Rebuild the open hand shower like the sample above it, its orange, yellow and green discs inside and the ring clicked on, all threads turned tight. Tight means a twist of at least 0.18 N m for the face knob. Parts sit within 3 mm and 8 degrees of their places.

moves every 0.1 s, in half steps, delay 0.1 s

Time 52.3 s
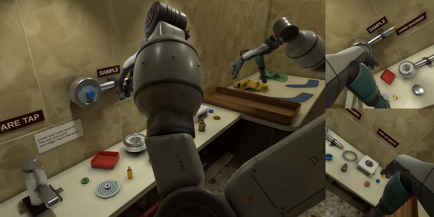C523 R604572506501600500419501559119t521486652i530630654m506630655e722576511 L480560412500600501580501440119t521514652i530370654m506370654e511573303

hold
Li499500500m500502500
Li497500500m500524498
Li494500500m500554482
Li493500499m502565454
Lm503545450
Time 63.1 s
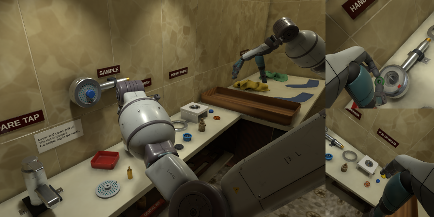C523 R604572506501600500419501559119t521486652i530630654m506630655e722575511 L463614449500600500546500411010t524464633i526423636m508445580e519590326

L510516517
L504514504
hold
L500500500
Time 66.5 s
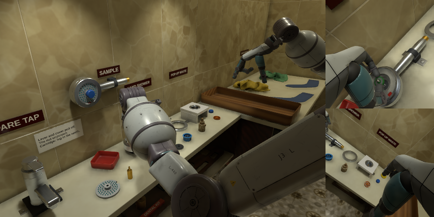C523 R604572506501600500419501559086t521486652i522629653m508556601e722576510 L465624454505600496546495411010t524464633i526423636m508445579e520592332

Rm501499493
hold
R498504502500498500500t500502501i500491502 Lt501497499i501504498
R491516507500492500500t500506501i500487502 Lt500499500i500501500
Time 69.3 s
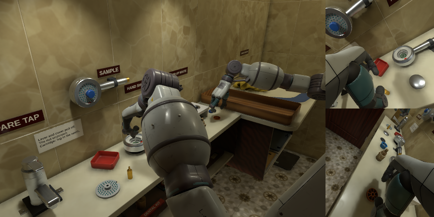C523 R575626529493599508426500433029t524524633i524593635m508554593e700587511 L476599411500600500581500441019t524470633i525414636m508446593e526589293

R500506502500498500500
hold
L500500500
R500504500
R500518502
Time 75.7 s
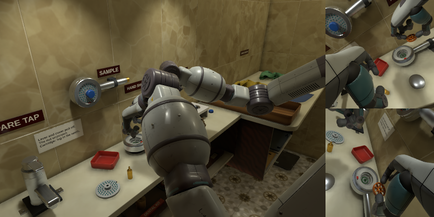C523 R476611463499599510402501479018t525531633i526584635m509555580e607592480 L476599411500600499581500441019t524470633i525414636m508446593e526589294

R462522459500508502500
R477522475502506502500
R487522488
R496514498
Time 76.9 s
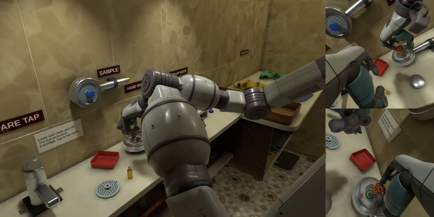C523 R467618455499599511401500486018t525531633i526584635m509555580e601592472 L476599411500600500581500441019t524470633i525414636m508446593e526589294

R500510500
R500510500
R500510500
R500512500
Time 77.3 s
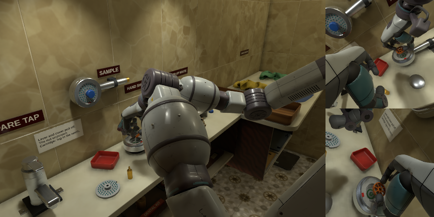C523 R467620455498599511401500486018t525531633i526584635m509555580e601593471 L476599411500600500581500441019t524470633i525414636m508446593e526589294

R500512500
R500514500
R500514500
R500512500
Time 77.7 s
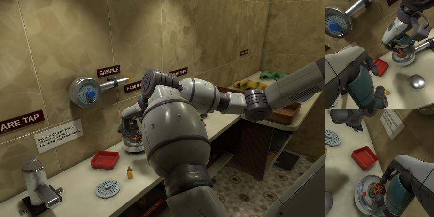C523 R467623455499599511401500486018t525531633i526584635m509555580e602594471 L476599411500600500581500441019t524470633i525414636m508446593e526589294

R500508500
R500504500
hold
hold
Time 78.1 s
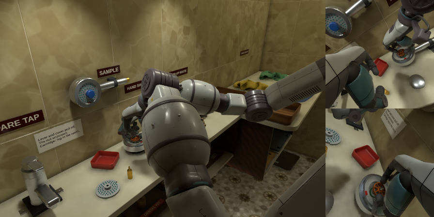C523 R467624455499599511401500486018t525531633i526584635m509555580e602594470 L476599411500600500581500441019t524470633i525414636m508446593e526589294

hold
Rt500503499i500497499
Rt500499500i500499500
Ri500501500
Rt500499500
Rt500498500i500503500m500500502
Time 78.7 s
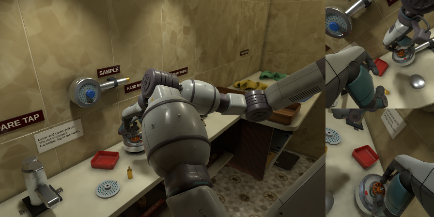C523 R467624455498599511401500486018t525531633i526584635m509555580e602594470 L476599411500600500581500441019t524470633i525414636m508446593e526589294

Rt500495500i499506500m500499507
Rm500500507
Rm500500508
Rm500500506
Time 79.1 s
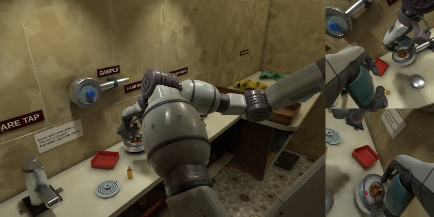C523 R467624455498599511401500486025t525526633i525589635m509554586e602594470 L476599411500600500581500441019t524470633i525414636m508446593e526589294

Rm500500505
R502492504t499497501i499503501
R505480509t499496504i499505504
R516472522
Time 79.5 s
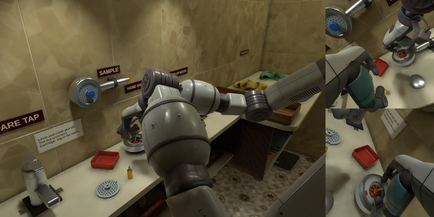C523 R467624455498599511401500486027t524525634i525591636m509555592e602594471 L476599411500600500581500441019t524470633i525414636m508446593e526589294

R529474542
R545480564
R555484579
R561486585
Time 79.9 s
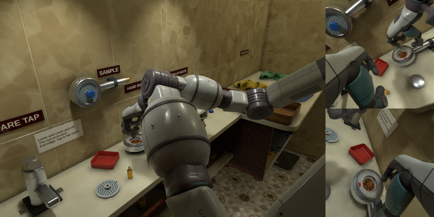C523 R472619463498599511401500486033t524522637i524595639m509555593e607594476 L476599411500600500581500441019t524470633i525414636m508446593e526589294

R562488590
R564488590
R564490590
R564490590
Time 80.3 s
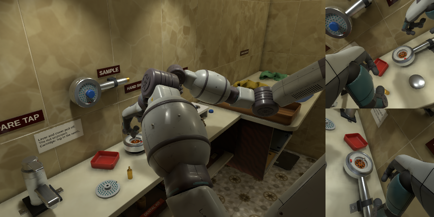C523 R485616480498599511401499486033t524522637i524595639m509555593e619596487 L476599411500600500581500441019t524470633i525414636m508446593e526589294

R564492590
R566492590498502498500
R566492588
R567492586500504498500
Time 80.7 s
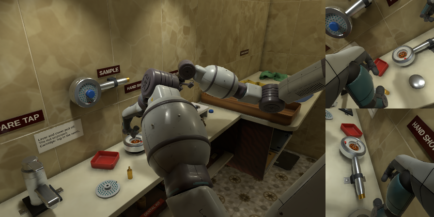C523 R499614499498599510401500486033t524522637i524595639m509555593e632595496 L476599411500600500581500441019t524470633i525414636m508446593e526589293

R569492586
R571492587500504500500
R573494585
R573496581500504498500
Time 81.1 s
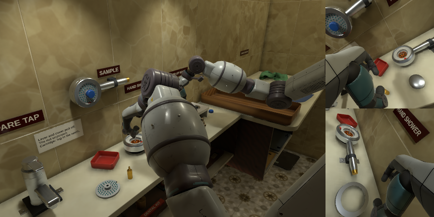C523 R513612516498599511401500488033t524522637i524595639m509555593e645593504 L476599411500600500581500441019t524470633i525414636m508446593e526589293

R575494581500504498500
R575496579
R580500578498504500500
R580502578
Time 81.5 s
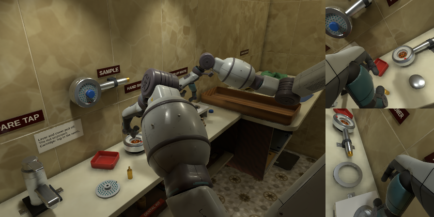C523 R529611532499599511400500491033t524522637i524595639m509555593e659591509 L476599411500600500581500441019t524470633i525414636m508446593e526589293

R577506579500504500500
R573514579500504498500
R571524581500504498500
R565532580
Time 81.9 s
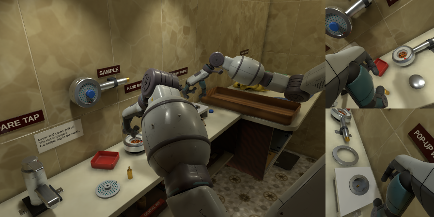C523 R545613548499599510400500493033t524522637i524595639m509555593e673589513 L476599411500600500581500441019t524470633i525414636m508446593e526589294

R554542573500502500500
R543546563
R532544552
R524540539
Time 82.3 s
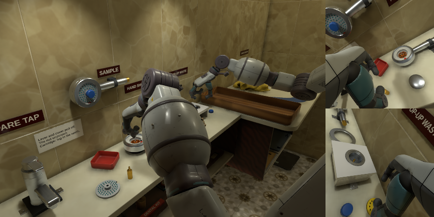C523 R557620563499600510400500495033t524522637i524595639m509555593e681587514 L476599411500600500581500441019t524470633i525414636m508446593e526589294

R515534526
R509524513
R503512506
hold
